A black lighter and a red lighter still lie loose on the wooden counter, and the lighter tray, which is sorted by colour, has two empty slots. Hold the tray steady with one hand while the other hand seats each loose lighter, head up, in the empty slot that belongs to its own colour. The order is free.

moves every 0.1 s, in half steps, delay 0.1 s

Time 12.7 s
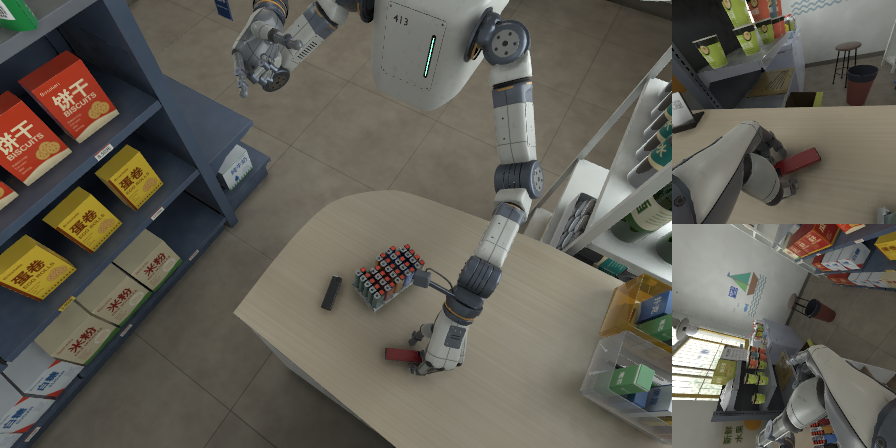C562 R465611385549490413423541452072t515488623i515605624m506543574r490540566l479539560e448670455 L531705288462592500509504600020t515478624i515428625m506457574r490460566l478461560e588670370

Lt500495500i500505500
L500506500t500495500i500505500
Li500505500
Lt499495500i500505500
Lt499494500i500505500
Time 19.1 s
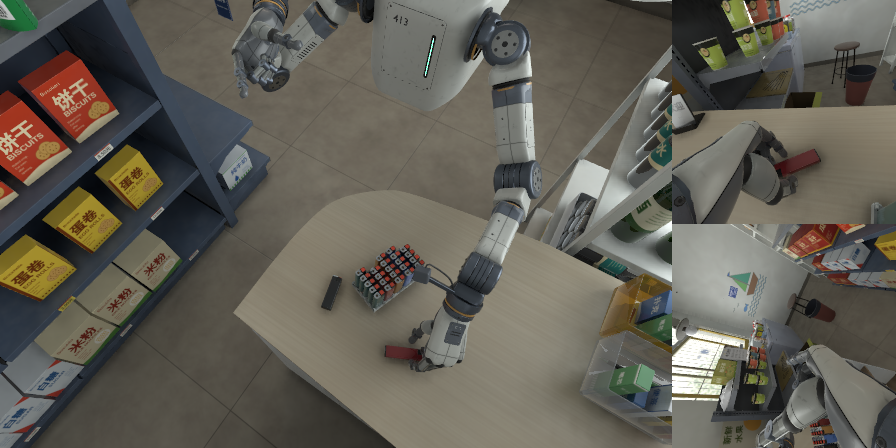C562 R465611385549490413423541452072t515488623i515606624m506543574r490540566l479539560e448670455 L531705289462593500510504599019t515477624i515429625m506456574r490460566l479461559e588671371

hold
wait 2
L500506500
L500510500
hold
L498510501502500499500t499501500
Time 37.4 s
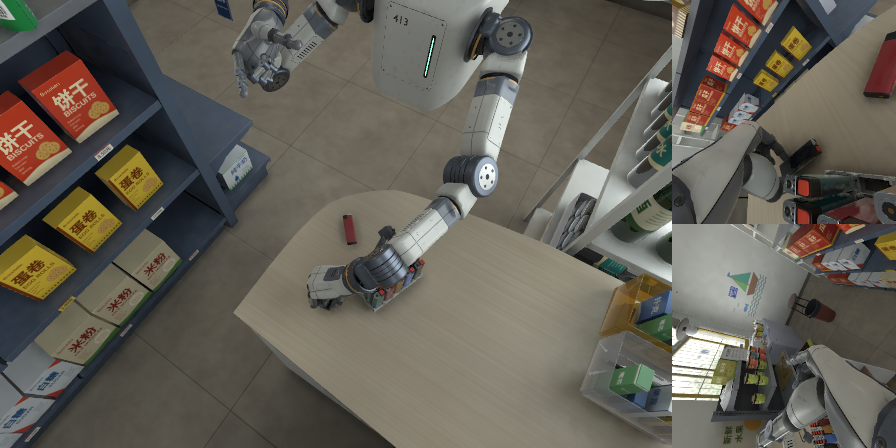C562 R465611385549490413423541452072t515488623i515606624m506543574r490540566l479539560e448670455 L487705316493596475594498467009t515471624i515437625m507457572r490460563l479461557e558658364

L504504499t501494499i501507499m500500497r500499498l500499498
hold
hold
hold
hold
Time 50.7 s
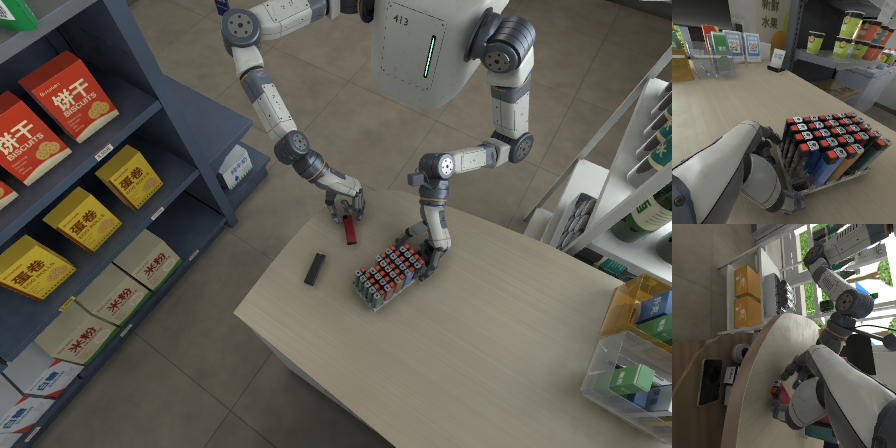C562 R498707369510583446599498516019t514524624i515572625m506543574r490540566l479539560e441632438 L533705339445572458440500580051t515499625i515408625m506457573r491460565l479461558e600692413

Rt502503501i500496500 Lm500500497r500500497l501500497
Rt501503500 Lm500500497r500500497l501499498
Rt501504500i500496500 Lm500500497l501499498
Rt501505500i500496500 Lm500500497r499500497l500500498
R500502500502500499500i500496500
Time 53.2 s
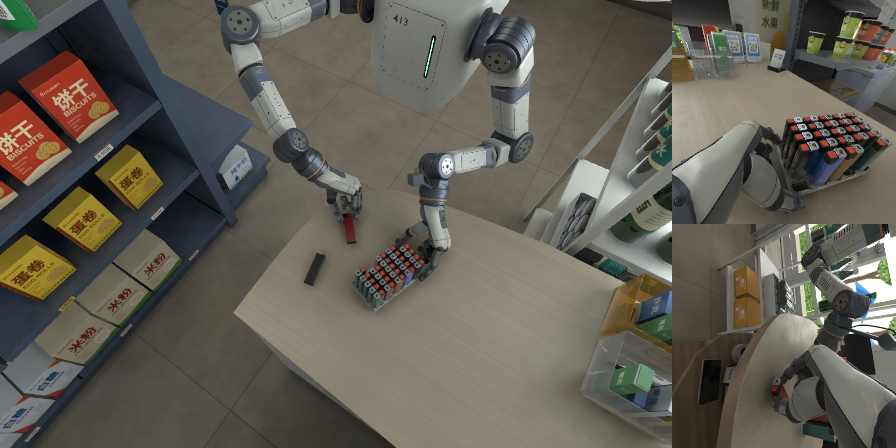C562 R498705369510584446599498516009t514530625i516564626m506543567r490541561l479540555e441631438 L533705339445572458440500580052t515498625i515409625m506455562r490457556l478458551e600692413

hold
hold
hold
R501492498501504498500
R501486498503510495500t500507498m500500501
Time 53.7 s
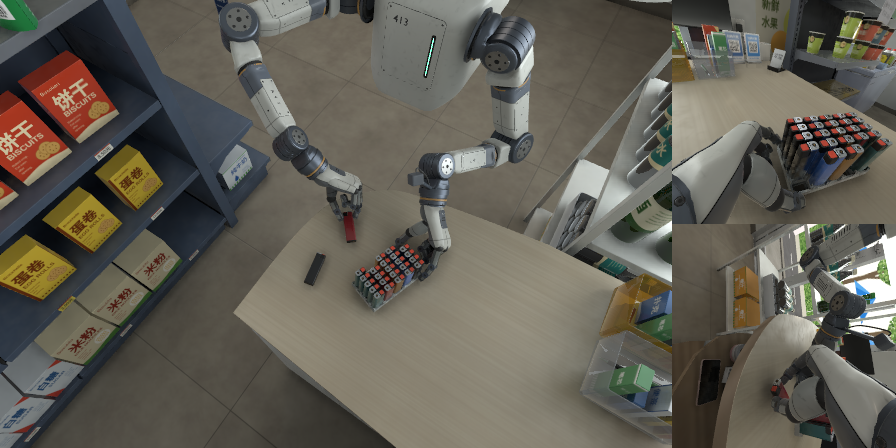C562 R498703369510584447599498516009t514530625i515564626m506543567r490541561l479540555e441630439 L533705339445572458440500580052t515498625i515409625m506455562r490457556l478458551e600692413

R502482493505518488500
R506484490510526483500
R507482486513532478500
R508482483512536474500
R508482481511538470500
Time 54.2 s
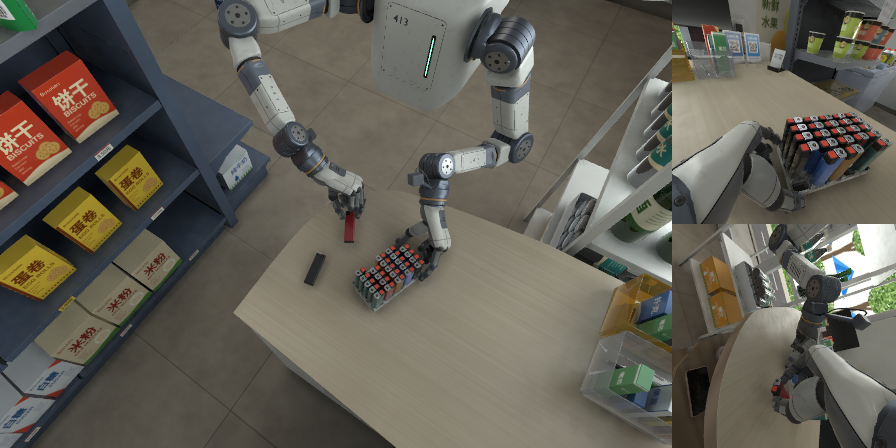C562 R499698366511587451598484492009t514530625i515564626m506543568r490541561l479540555e440628440 L534705339445572458440500580052t515498625i515409625m506455562r490457556l478458551e600692413

R506484484512538468500
R504484482512538468500
R504484482510536468500t499506498
R504486482510536466500
R502486483509536464500
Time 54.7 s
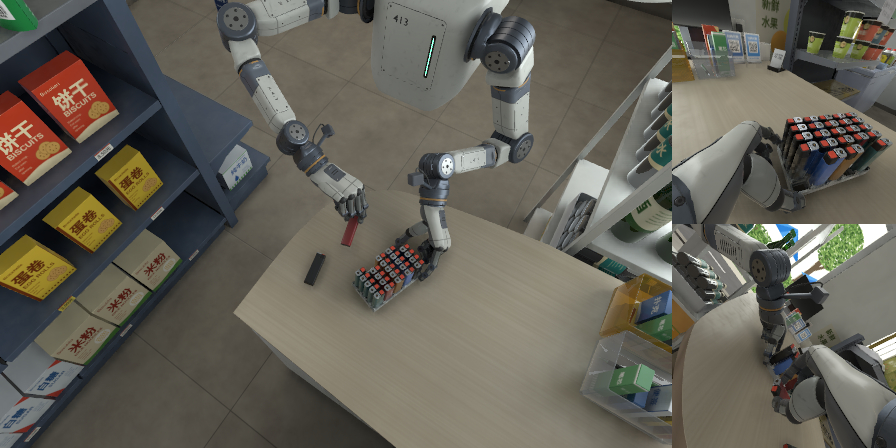C562 R502694362520588456581460457009t513530625i515564626m506543568r490541561l479540555e439632442 L533705339445572458440500580052t515498625i515409625m506455562r490457556l478458551e600692413

R500486484509534464500
R500486484509534464500
R500486484509534464500
R498488486507532463500
R496488486507532463500
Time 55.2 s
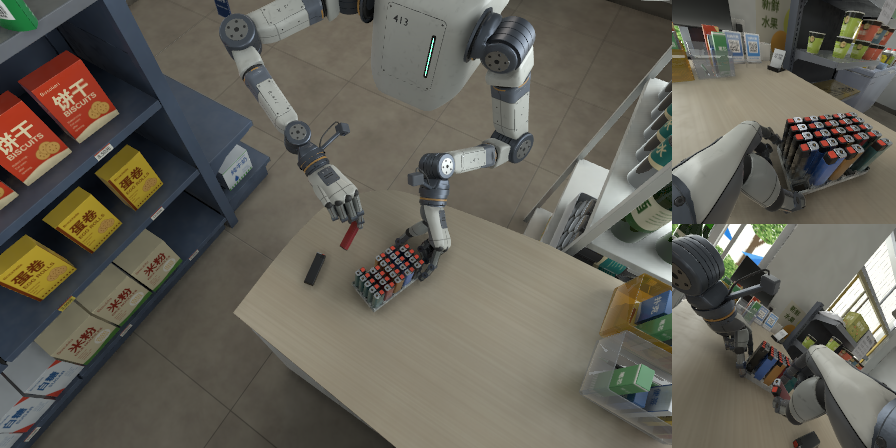C562 R503690357534583455545444431009t513530624i515564626m506543568r490541561l479540555e438641446 L533705339445572458440500580052t515498625i515409625m506455562r490457556l478458551e600692413

R494488487506532461500
R494488485506530461500
R494492487506530461500
R494490487506528459500e517550516
R493492489506528459500
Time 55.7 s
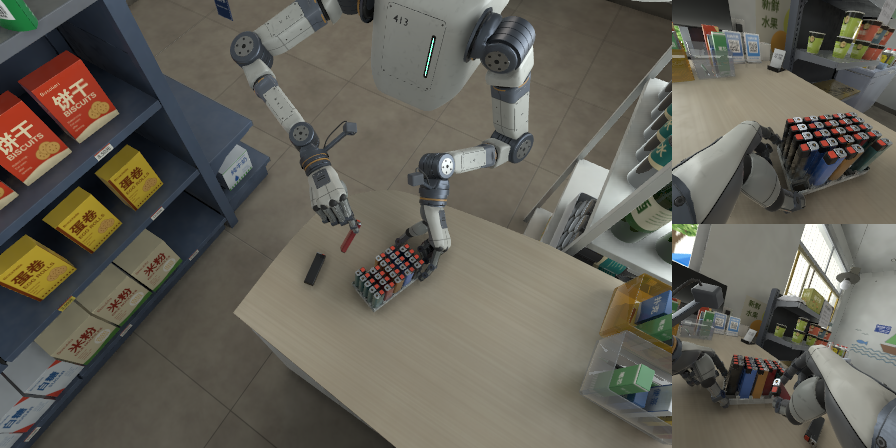C562 R502686353550569448498441419009t513530624i515564626m506543568r490541561l479540555e441658453 L533705339445572458440500580052t515498625i515409625m506455562r490457556l478458551e600692413

R493492489505528457500
R494494491506528459500
R492496492506526459500
R492496492503526458500
R492498492503526458500
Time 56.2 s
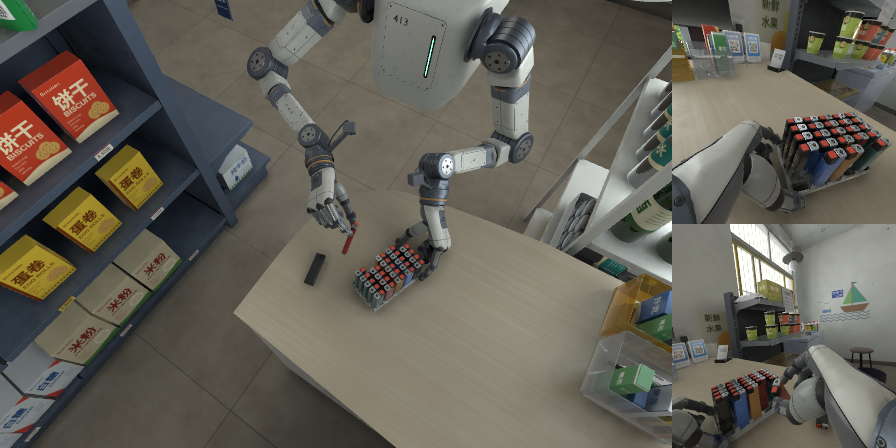C562 R501684350559553439459454421009t513530624i515564626m506543568r490541561l479540555e447669456 L533705339445572458440500580052t515498625i515409625m506455562r490457556l478458551e600692413

R494500493505524455500
R494502493505524455500
R494504493503522458500
R495504495504520460500e543534505
R497506495503518464500
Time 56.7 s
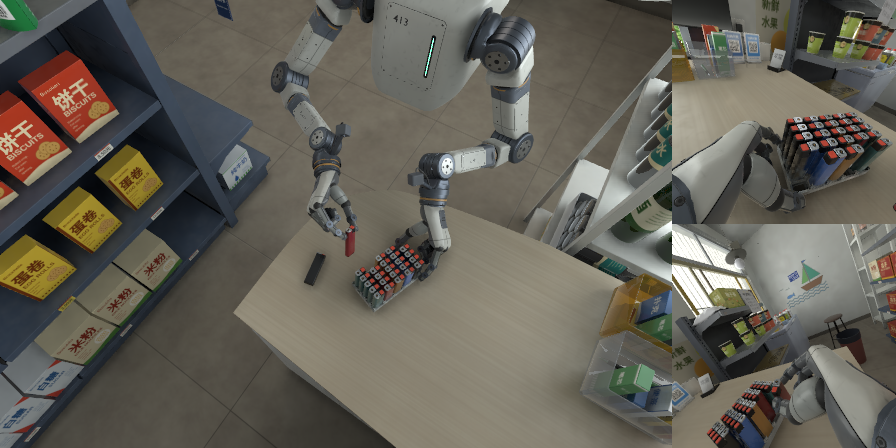C562 R499683347561531427429481432009t512530624i515564626m506543568r490541561l479540555e459682460 L533705339445572458440500580052t515498625i515409625m506455562r490457556l478458551e600692413

R501506496503514470500
R501510496502512477500
R503508495500508484500
R503508495499504490500
Rt502506499
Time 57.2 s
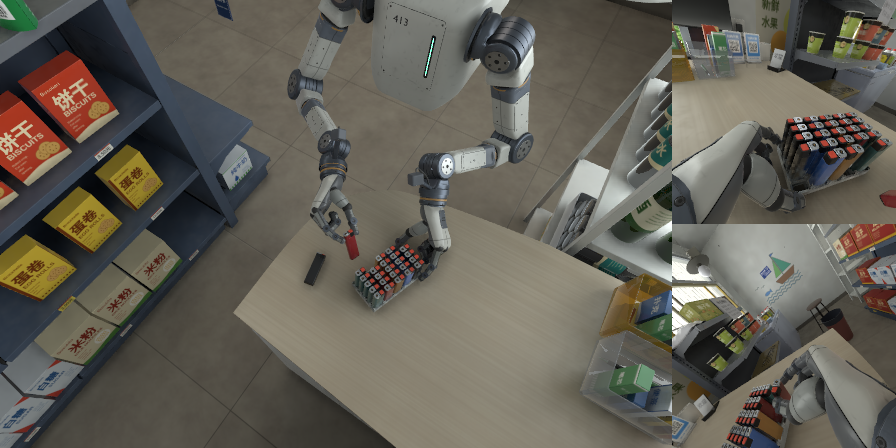C562 R500684346558519421420499440009t512530624i515564626m506543568r490541561l479540555e469688461 L533705339445572458440500580052t515498625i515409625m506455562r490457556l478458551e600692413

R499502498
hold
hold
R511504489497500497500
R521508478495500495500e529510484
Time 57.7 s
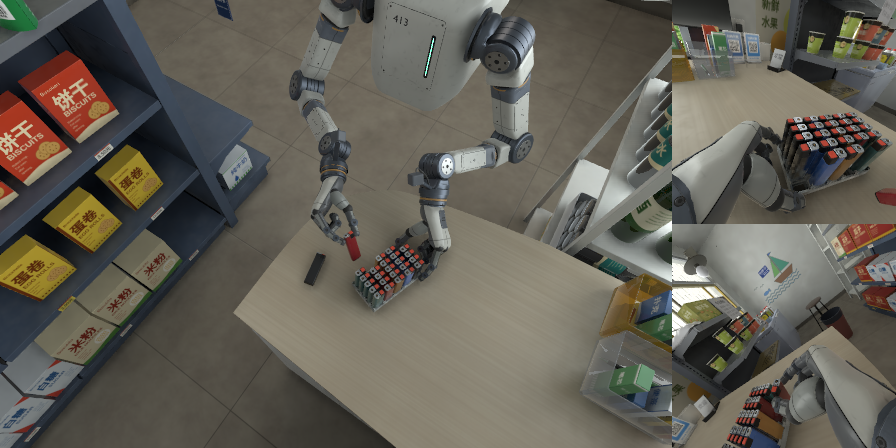C562 R500685345559518421420500440009t513530625i515564626m506543568r490541561l479540555e471689460 L533705339445572458440500580052t515498625i515409625m506455562r490457556l478458551e600692413

R524512475492500494500e539512482
R523512477492500494500
R516512483
R511508487
R506508490
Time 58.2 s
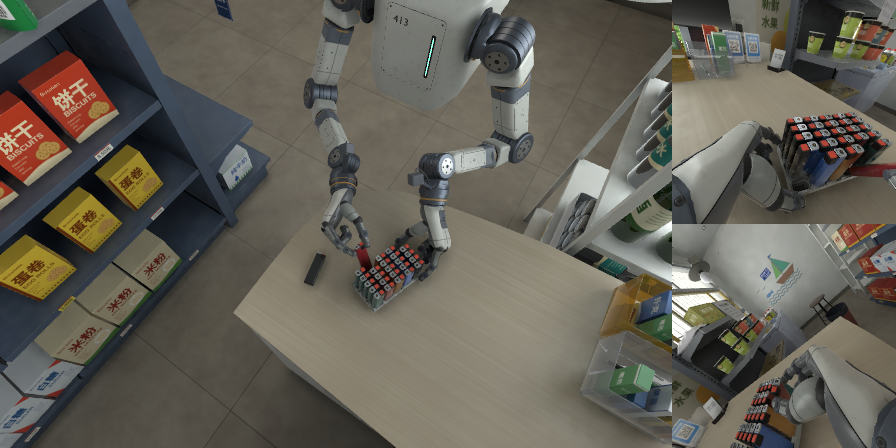C562 R506687339559512420420501440009t513530625i515564626m506543568r490541561l479540555e479692457 L533705339445572458440500580052t515498625i515409625m506455562r490457556l478458551e600692413

R506508492500502500500
hold
hold
hold
R499504498500498500500
R499508498
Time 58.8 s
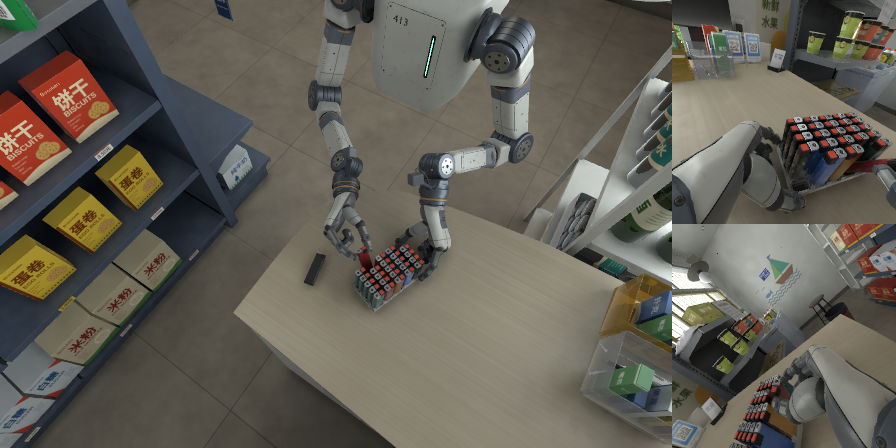C562 R507688338559512420419501441009t513530625i515564626m506543568r490541561l479540555e482692456 L533705339445572458440500580052t515498625i515409625m506455562r490457556l478458551e600692413

R498508501498498499500
R499506502
R499504502500500500500
R498502501502500501500
R503498495510500508500
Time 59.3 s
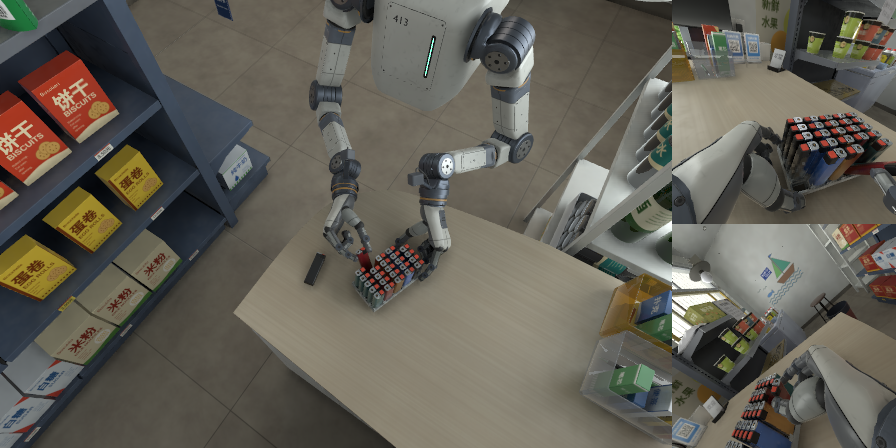C562 R506690338560511421420500440009t513530625i515564626m506543568r490541561l479540555e483693456 L533705339445572458440500580052t515498625i515409625m506455562r490457556l478458551e600692413

R508496490518500514500
R506498492515500510500
R503500497507500504500
hold
R500500500
